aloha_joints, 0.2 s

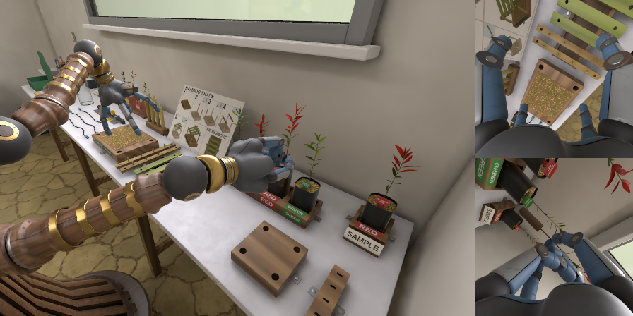R joints 12 -18 20 124 -140 34 147, 604 -485 254, 96 -18 -21, 21 -3 98, 0, tips 0 35 115, 8 -1 177, 0 -6 140, -10 -1 178. L joints -89 40 109 135 -27 -100 32, 519 204 188, 33 -3 -95, -31 -95 -8, 195, tips 0 110 179, 110 0 179, 0 -110 179, -110 0 179. Torso joints 515. Base. Camera 150 -721 561, 64 56 -53, 67 -74 2
[-1.560, 0.701, 1.897, 2.351, -0.473, -1.742, 0.554, 1.00, 0.000, 0.110, 0.179, 0.110, 0.000, 0.179, 0.000, -0.110, 0.179, -0.110, 0.000, 0.179, 0.204, -0.319, 0.347, 2.166, -2.445, 0.595, 2.566, 0.00, 0.000, 0.035, 0.115, 0.008, -0.001, 0.177, 0.000, -0.006, 0.140, -0.010, -0.001, 0.178, 0.515, 0.000, 0.000, 0.000]

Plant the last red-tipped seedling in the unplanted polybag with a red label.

[-1.560, 0.701, 1.897, 2.351, -0.473, -1.743, 0.554, 1.00, 0.000, 0.110, 0.179, 0.110, 0.000, 0.179, 0.000, -0.110, 0.179, -0.110, 0.000, 0.179, 0.184, -0.232, 0.316, 2.131, -2.469, 0.652, 2.565, 0.00, 0.000, 0.034, 0.120, 0.001, -0.001, 0.174, 0.000, -0.011, 0.134, -0.004, -0.001, 0.175, 0.515, 0.000, 0.000, 0.000]
